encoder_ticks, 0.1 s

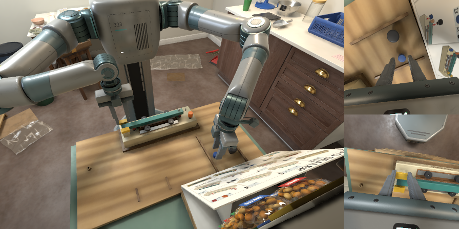R joints 83 39 -83 131 -93 96 92, 449 -151 123, 0 0 -100, 0 100 0, 34. L joints 95 27 -111 79 98 -72 -57, 701 182 56, 0 0 -100, 96 -29 0, 40. Torso joints 675. Base. Camera 982 -131 688, -63 25 -73, 36 93 0
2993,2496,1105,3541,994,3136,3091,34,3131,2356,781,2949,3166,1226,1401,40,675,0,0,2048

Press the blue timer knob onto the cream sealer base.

2977,2498,1095,3538,972,3128,3084,0,3115,2352,780,2936,3158,1236,1397,40,674,0,0,2048
